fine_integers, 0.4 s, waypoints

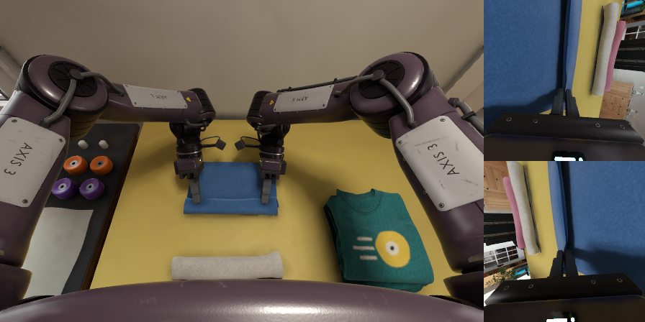R 404 -64 811, -71 11 -70, 70 0 -71, 4. L 405 128 810, -70 -11 -70, -71 0 71, 4. Base. Head 0 56. Camera 128 0 1416, 55 0 -83, 0 -100 0
40360,-6436,81055,-17648,-16818,6244,429,40548,12810,80968,17643,-16902,-6210,401,0,0,0,-4,9786

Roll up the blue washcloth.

40360,-6436,80855,-18268,-17547,5389,1929,40348,12810,80768,18172,-17621,-5444,1902,-43,20,1,-4,9744
